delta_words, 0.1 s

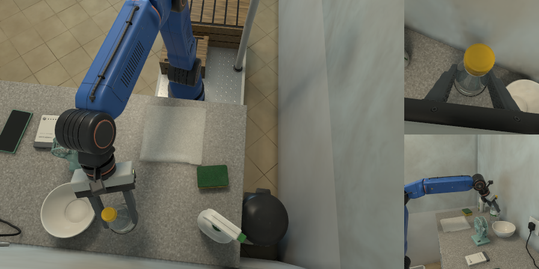R -193 740 49, 10 82 -57, -99 0 -17, 60. Camera 863, 2 93 36, 100 -2 0

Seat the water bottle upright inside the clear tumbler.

R down 1 tipaway 0 open 28
